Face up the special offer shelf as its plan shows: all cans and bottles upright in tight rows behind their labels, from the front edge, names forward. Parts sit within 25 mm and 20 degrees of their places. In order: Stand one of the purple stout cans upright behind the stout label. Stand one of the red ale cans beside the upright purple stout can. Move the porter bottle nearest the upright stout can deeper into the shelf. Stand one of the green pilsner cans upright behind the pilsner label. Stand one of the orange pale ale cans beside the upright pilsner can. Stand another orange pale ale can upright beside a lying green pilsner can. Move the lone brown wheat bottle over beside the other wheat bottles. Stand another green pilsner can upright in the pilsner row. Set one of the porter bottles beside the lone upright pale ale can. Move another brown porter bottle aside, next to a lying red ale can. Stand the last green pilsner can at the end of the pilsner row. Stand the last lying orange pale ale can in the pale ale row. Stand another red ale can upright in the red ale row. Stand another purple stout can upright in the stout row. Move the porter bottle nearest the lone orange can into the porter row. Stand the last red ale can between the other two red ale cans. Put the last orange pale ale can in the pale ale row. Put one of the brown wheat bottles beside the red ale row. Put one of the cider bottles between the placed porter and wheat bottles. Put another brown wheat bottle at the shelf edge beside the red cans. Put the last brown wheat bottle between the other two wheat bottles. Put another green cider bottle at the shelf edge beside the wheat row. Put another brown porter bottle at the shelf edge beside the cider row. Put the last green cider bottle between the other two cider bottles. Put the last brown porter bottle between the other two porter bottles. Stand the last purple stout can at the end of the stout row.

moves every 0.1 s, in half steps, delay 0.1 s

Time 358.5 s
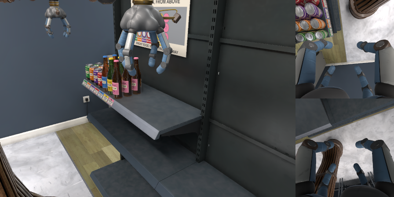C522 R497542422500600500451500413100t500440679i559500679m500560679r440500679e455482515 L351542637500600500471500404109t500565678i564500679m500436679r436500678e249486620

hold
hold
hold
hold
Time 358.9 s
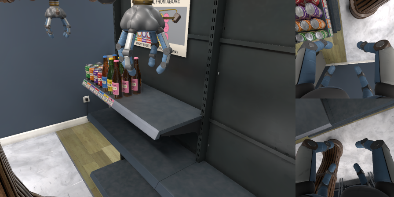C522 R497542422500600500451500413100t500440679i559500679m500560679r440500679e455482515 L351542637500600500471500404109t500565678i564500679m500436679r436500678e249486620

hold
hold
hold
hold
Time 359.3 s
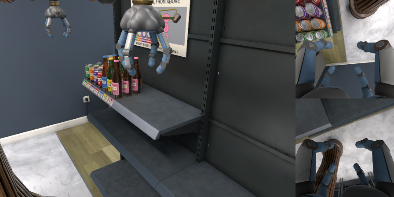C522 R497542422500600500451500413100t500440679i559500679m500560679r440500679e455482515 L351542637500600500471500404109t500565678i564500679m500436679r436500678e249486620

done
